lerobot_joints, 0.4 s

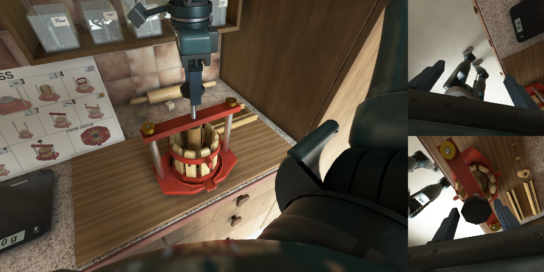R joints 143 53 -125 114 -59 88 167, 385 -247 1203, 1 0 -100, 89 -45 1, 64. L joints 134 71 -94 127 -55 111 -78, 282 281 1244, 0 0 -100, 65 -76 0, 110. Torso joints 480. Base. Head -38 45. Camera 94 -50 1411, 56 -44 -70, -61 -79 0
{"right_j1.pos": 143.5, "right_j2.pos": 53.2, "right_j3.pos": -125.2, "right_j4.pos": 113.6, "right_j5.pos": -59.4, "right_j6.pos": 88.0, "right_j7.pos": 167.0, "right_grip.pos": 58, "left_j1.pos": 133.9, "left_j2.pos": 71.3, "left_j3.pos": -93.9, "left_j4.pos": 126.8, "left_j5.pos": -54.7, "left_j6.pos": 110.7, "left_j7.pos": -78.1, "left_grip.pos": 100, "t1.pos": 479.8, "forward.pos": 0.0, "left.pos": 0.0, "turn_left.pos": 0.0, "pan.pos": -37.8, "tilt.pos": 44.6}

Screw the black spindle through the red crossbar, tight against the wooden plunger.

{"right_j1.pos": 143.2, "right_j2.pos": 53.4, "right_j3.pos": -124.7, "right_j4.pos": 113.8, "right_j5.pos": -59.6, "right_j6.pos": 88.2, "right_j7.pos": 164.6, "right_grip.pos": 58, "left_j1.pos": 133.9, "left_j2.pos": 71.3, "left_j3.pos": -93.9, "left_j4.pos": 126.8, "left_j5.pos": -54.7, "left_j6.pos": 110.7, "left_j7.pos": -78.1, "left_grip.pos": 100, "t1.pos": 479.8, "forward.pos": 0.0, "left.pos": -0.1, "turn_left.pos": 0.0, "pan.pos": -37.8, "tilt.pos": 44.6}
